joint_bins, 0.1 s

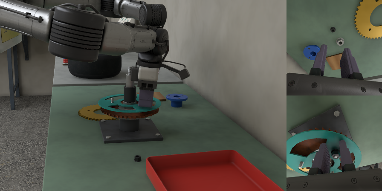R joints 80 41 -93 103 85 -84 -111, 502 -182 109, -7 1 -100, -12 -99 0, 23. L joints 86 22 -91 92 86 -87 -41, 534 46 161, 0 0 -100, -92 38 0, 30. Torso joints 372. Base. Camera 419 -1238 418, 7 96 -27, 100 -6 3

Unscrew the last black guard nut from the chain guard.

127 131 129 130 127 130 170 62 128 128 128 128 128 128 128 81 128 128 128 128
